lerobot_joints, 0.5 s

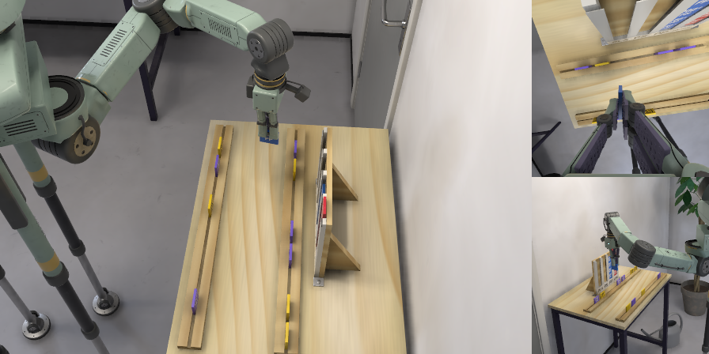R joints -43 108 71 105 67 102 -34, 657 -101 223, 0 0 -100, -55 -84 0, 5. Torso joints 619. Base. Camera 368 -939 1156, 20 59 -78, 95 -32 0
{"j1.pos": -43.4, "j2.pos": 108.1, "j3.pos": 71.4, "j4.pos": 105.5, "j5.pos": 67.0, "j6.pos": 102.3, "j7.pos": -34.4, "grip.pos": 4, "t1.pos": 618.6, "forward.pos": 0.0, "left.pos": 0.0, "turn_left.pos": 0.0}

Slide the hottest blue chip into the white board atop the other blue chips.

{"j1.pos": -22.2, "j2.pos": 109.4, "j3.pos": 70.9, "j4.pos": 86.8, "j5.pos": 70.5, "j6.pos": 109.0, "j7.pos": 7.9, "grip.pos": 0, "t1.pos": 617.9, "forward.pos": 0.2, "left.pos": 0.2, "turn_left.pos": 0.0}
